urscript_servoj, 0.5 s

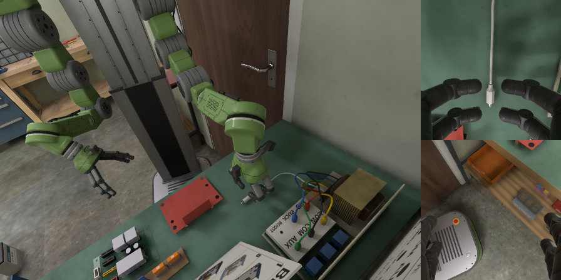R joints 9 -9 -12 137 86 -136 78, 365 -105 53, 18 52 -83, 92 -38 -4, 126, tips 18 -74 147, 18 74 147, -18 74 147, -18 -74 147. L joints 13 14 39 49 134 129 -38, 574 306 42, 0 0 -100, 93 36 0, 20, tips 19 18 131, 18 -18 130, -18 -18 130, -18 18 131. Torso joints 728. Base. Camera 889 209 560, -74 4 -67, 23 95 -19
servoj([0.1635, -0.1496, -0.2026, 2.3873, 1.4951, -2.3678, 1.3591]) # right
rq_move(0) # right
set_thumb([0.018, -0.074, 0.147]) # right
set_index([0.018, 0.074, 0.147]) # right
set_middle([-0.018, 0.074, 0.147]) # right
set_ring([-0.018, -0.074, 0.147]) # right
servoj([0.2188, 0.2518, 0.6892, 0.8557, 2.3332, 2.2553, -0.6609]) # left
rq_move(214) # left
set_thumb([0.019, 0.018, 0.131]) # left
set_index([0.018, -0.018, 0.130]) # left
set_middle([-0.018, -0.018, 0.130]) # left
set_ring([-0.018, 0.018, 0.131]) # left
set_torso([0.728])
set_base([0.000, 0.000, 0.0000])

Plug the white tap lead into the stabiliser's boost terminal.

servoj([0.2163, 0.2638, 0.5958, 0.8649, 2.4111, 2.1268, -0.5885]) # left
rq_move(215) # left
set_middle([-0.018, -0.018, 0.131]) # left
